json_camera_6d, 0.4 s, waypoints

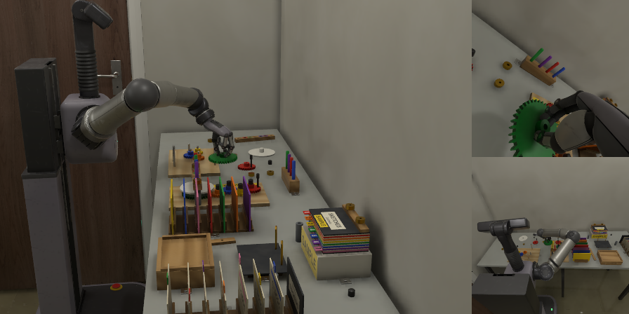R -41 -13 1845, 2 96 30, 93 10 -36, 14, tips 12 24 105, 20 50 105, 5 52 106, -8 36 47. Base. Camera 655, -1 -95 -30
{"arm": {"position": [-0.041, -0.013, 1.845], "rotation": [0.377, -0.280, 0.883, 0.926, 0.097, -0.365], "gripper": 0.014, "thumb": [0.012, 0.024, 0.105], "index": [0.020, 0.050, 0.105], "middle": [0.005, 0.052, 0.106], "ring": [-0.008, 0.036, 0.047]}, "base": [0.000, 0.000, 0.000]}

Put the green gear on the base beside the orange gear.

{"arm": {"position": [-0.129, -0.041, 1.985], "rotation": [0.369, -0.281, 0.886, 0.929, 0.096, -0.357], "gripper": 0.000, "thumb": [0.013, 0.035, 0.102], "index": [0.019, 0.046, 0.104], "middle": [0.005, 0.045, 0.104], "ring": [-0.008, 0.036, 0.047]}, "base": [0.000, 0.000, 0.000]}
